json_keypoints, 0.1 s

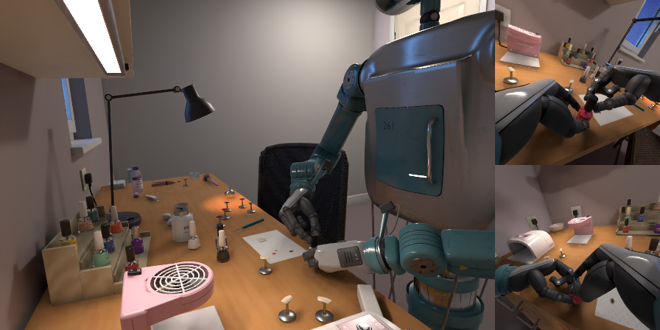R 380 -7 60, -14 77 -62, 98 18 1, 3, tips 13 32 124, 16 55 125, 7 45 63. L 377 7 21, 0 -88 -47, -100 0 0, 10, tips 15 -29 124, 16 -64 125, 7 -45 63. Camera 668 566 339, -25 -95 -17, -96 26 -5
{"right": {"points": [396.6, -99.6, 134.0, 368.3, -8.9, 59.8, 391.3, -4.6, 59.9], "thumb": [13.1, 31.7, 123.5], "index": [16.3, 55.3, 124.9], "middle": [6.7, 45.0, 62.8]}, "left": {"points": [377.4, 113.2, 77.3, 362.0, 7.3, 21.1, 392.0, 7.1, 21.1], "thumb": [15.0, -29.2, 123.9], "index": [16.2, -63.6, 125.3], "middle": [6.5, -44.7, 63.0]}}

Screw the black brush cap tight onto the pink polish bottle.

{"right": {"points": [384.7, -100.7, 132.5, 370.0, -6.8, 58.5, 390.0, -5.7, 58.7], "thumb": [21.5, 69.8, 104.8], "index": [24.4, 19.7, 102.6], "middle": [6.6, 44.5, 63.0]}, "left": {"points": [377.6, 112.5, 76.3, 367.5, 6.5, 20.1, 387.5, 6.5, 20.1], "thumb": [20.3, -64.2, 107.9], "index": [21.9, -27.9, 107.4], "middle": [6.5, -44.7, 63.1]}}
